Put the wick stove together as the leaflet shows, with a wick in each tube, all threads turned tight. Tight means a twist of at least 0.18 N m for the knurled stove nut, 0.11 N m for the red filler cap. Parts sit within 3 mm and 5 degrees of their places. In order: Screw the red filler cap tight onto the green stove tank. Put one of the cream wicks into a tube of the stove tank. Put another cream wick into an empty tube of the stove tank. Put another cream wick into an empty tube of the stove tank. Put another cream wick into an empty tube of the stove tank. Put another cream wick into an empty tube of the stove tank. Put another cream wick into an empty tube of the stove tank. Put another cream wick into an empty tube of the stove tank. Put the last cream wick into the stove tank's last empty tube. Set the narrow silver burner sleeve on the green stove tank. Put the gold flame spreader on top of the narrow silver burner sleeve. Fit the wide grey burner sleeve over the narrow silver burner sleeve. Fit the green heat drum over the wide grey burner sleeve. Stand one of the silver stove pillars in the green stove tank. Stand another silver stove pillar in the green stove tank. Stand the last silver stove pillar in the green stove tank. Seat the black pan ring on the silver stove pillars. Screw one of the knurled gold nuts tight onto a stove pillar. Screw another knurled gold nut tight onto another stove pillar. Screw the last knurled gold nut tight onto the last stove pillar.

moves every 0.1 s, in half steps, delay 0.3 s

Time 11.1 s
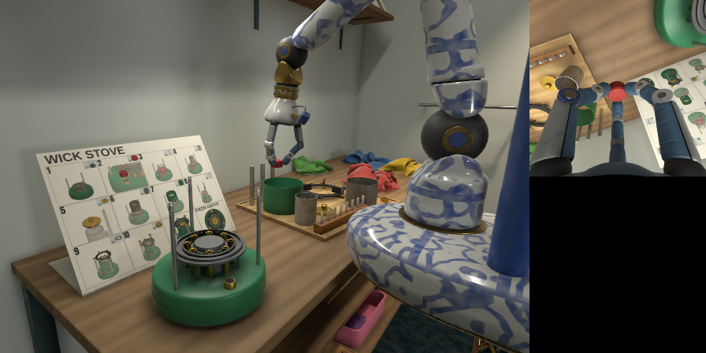C515 R509544444490599502401490508025t500479646i517510647m482510647e577441410

R476486397497528499500
R476486397497528499500
R473486396498528501500
R473486396498528501500
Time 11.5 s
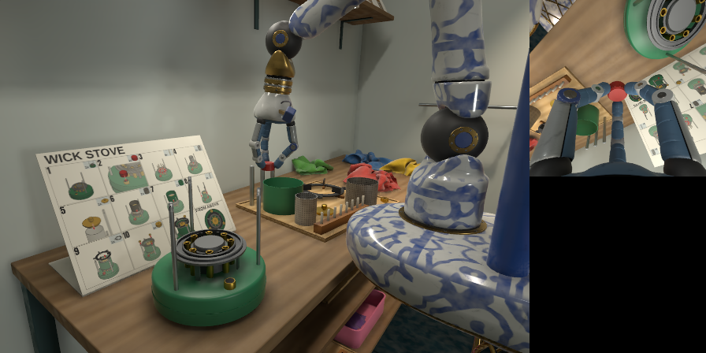C515 R503541422491599504405490528025t500479646i517510647m482510647e579440406

R473490396498528501500
R476496397497528499500
R477512399497526499500
R477530404498526501500
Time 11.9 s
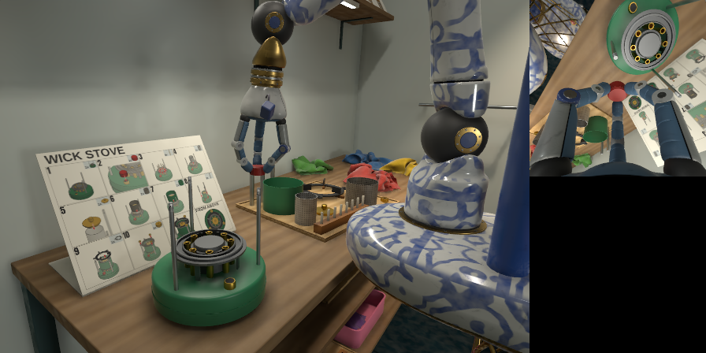C515 R497538399491599507413489548025t500479646i517510647m482510647e575441403

R478552416498528501500e445520467
R480572428498528501500e441524462
R486588445498528501500
R491594463498528501500
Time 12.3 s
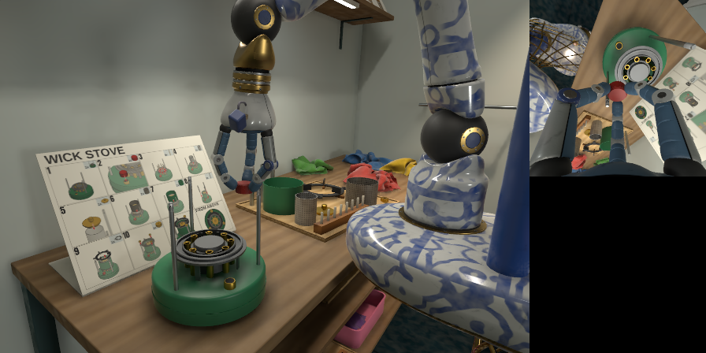C515 R492544379493599508424490565025t500479646i517510647m482510647e564444397

R495590478498524501500
R498580490499522503500
R499566498499518503500
R500548500498512501500
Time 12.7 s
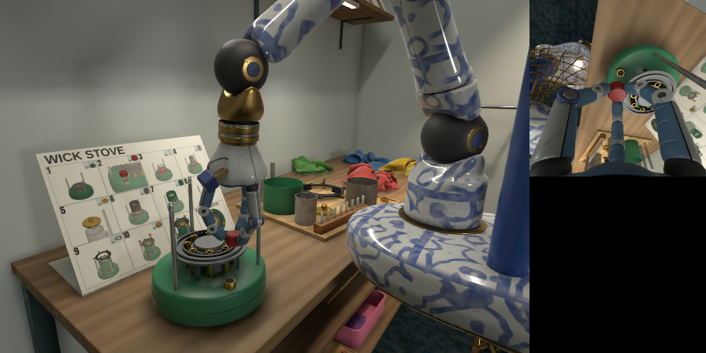C515 R489564369495599509439490578025t500479646i517510647m482510647e551451389

R501526502498506501500
Rt500505498i492498497m510496496
R501500502t500503499i494498498m509497497
hold
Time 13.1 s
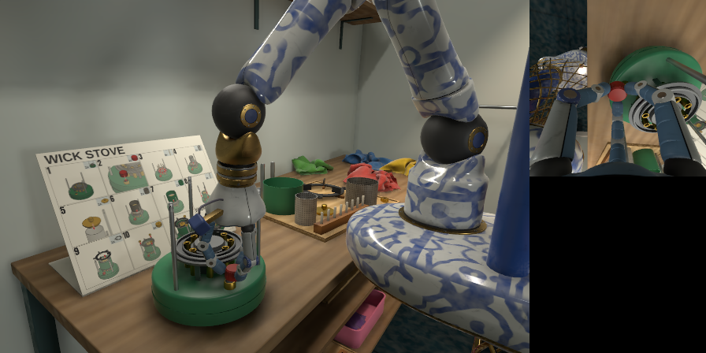C515 R489574369495599509447490584025t500479646i517510647m482510647e545455386

hold
Rm508496496
hold
hold
